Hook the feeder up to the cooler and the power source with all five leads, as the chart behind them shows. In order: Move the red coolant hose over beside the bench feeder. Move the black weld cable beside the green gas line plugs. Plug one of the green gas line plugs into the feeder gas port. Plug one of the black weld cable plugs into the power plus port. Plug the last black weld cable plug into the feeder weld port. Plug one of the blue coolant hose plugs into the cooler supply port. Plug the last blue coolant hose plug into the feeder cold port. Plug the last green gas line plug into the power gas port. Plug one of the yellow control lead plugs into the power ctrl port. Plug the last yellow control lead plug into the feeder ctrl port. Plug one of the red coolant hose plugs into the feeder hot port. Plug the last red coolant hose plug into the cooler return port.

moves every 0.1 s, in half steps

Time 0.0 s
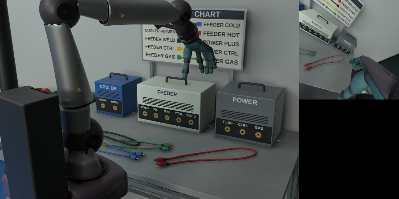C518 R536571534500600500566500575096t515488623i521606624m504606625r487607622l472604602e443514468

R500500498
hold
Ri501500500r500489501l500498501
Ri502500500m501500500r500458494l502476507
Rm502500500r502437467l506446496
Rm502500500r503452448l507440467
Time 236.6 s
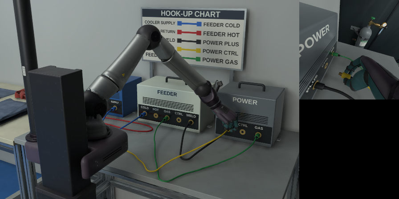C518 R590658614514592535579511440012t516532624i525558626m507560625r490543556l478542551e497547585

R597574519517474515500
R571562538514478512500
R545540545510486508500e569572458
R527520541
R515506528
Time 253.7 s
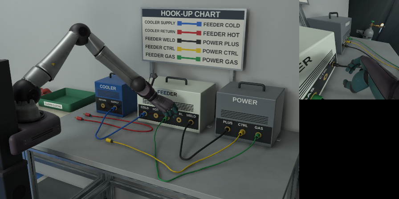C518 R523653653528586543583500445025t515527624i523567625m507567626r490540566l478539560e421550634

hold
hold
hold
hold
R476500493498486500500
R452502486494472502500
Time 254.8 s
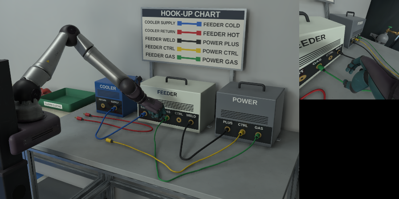C518 R506654649512590542597499475025t515527624i523567625m507567626r490540566l478539560e405552647

R377500466484430497500e462494513
R377502468484428497500e470490505
R375504470486428494500
R375508470486428494500
R377512470486428492500
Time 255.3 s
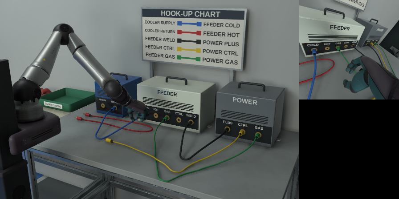C518 R479655642495595532596496526025t515527624i523567625m507567626r490540566l478539560e399551649

R381522470486428492500
R385534472488430490500
R395548473490432490500
R407554477492438490500
R425554480494448492500
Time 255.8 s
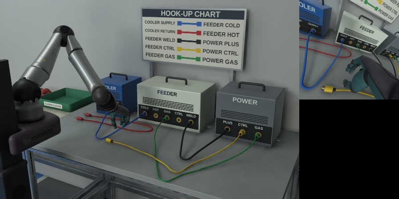C518 R458661637490597520574494567025t515527624i523567625m507567626r490540566l478539560e399554651

R444546486496460494500
R466530491498474496500
R482516495
hold
hold
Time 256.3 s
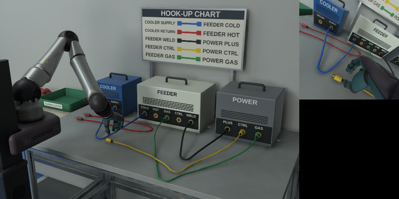C518 R450667635490598516560493579025t515527624i523567625m507567626r490540566l478539560e403560653

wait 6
R502500498
hold
hold
hold
R490512504498498500500
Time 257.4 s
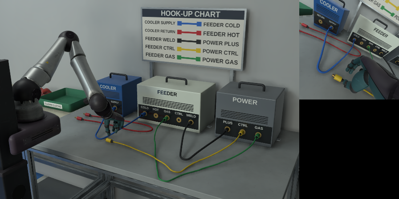C518 R451667635489598516560493579025t515527624i523567625m507567626r490540566l478539560e403560653

R482526511e491524516
R476542515
R477552517500498500500
R482552511
R490546506
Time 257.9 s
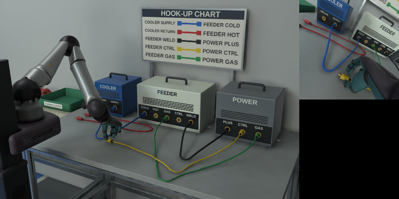C518 R447676638489598515559494580025t515527624i523567625m507567626r490540566l478539560e403566656

R496534500
R500522500
R500512498
hold
hold
hold
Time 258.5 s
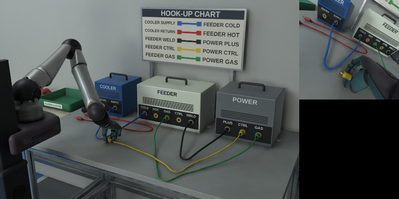C518 R447679638489598515559494580025t515527624i523567625m507567626r490540566l478539560e405570657

hold
Rt500503500i500495500m500494499
hold
R498502498t500504500i500495500m500495500
Rt499504500i500495500m500496500
Ri500495500m500498500
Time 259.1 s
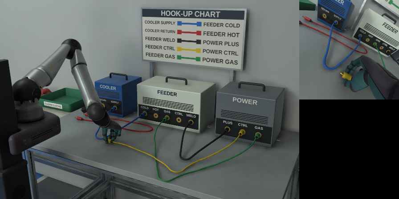C518 R447679638489598515559494580016t515529624i524560626m507561625r490540566l478539560e404570657

Rt500501500i500499500
R500502498t501510497i499496498m499496498r500500499l501500499
Rt502519494i498492496m499491496r500500497l501500497
Rt503525491i498489496m499489495
Rt502523491r500500497l501500497
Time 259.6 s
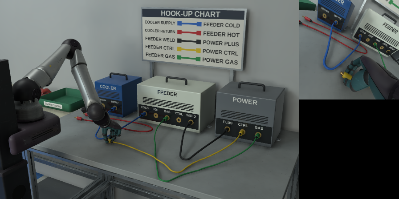C518 R447680638489598515559494580013t516532624i523560625m506560625r490540563l479539557e404570657

Rt502523491i499488496m499489495r500500497
Rt502523492r500500497l500500498
Rr500500497l500500498
hold
Rr500501497l500501498
hold
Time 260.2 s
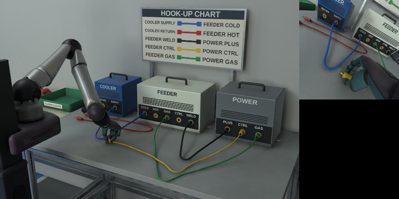C518 R447680638489598515559494580013t516532624i524560625m506560625r490540559l479540553e405570657

hold
R500488498r499501499l500501498
R504474500500502500500
R520462505500512500500
R538458513498522500500t501516495i498491497m500492497r500502499
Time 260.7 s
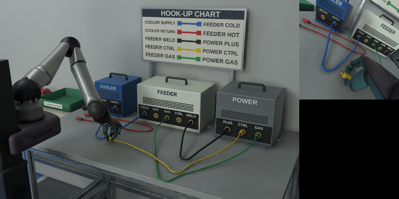C518 R448676638490598516562494579013t515532624i524560625m506560625r490541557l478541551e403567657

R557460520498532502500
R569460526496540502500
R579460527496546502500
R587460529496552502500t501518494
R597458531498556502500t502520493i498490496m500490495
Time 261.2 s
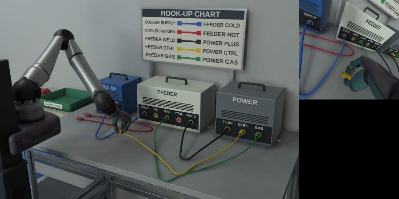C518 R462669644492598516581497558014t515531624i523560625m506560625r490543556l478541551e398558654

R603460533498560502500t502522492i498488496m500489495
R609462532498564502500t502523492
R611466530498566502500t502523491
R613472524498566502500m498489495
R613478520498566502500
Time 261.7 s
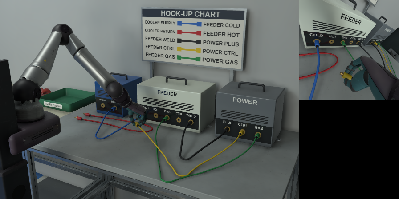C518 R483663650496598517598501520013t515532624i523559625m506560625r490543556l478541551e398551650

R601484515500558500500e555476456
R588486509500550498500e549488466
R576488507500542496500
R576494506502542498500t503517495i499491497m500491496
R586500505502548500500t503516495
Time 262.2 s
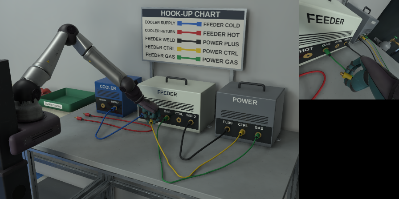C518 R501661652501598518599501488014t515531624i524559625m506560625r490543556l478541551e405551646

R596510501502554504500m500492496
R608522494502560510500i498492497
R608534492507560516500
R596536505509554518500t502518494i498491496m499491496
R575532522509544516500t502521493i498489496m499490496
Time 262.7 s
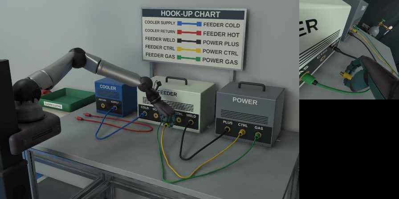C518 R521666653500598521588510453014t515531624i523559625m506560625r490543556l478541551e410581658

R549520530t503523491i498488495m499489495
R529510529
R515504520t502519494i499490497m500491496
Rt502516495i499492497m500492496
hold
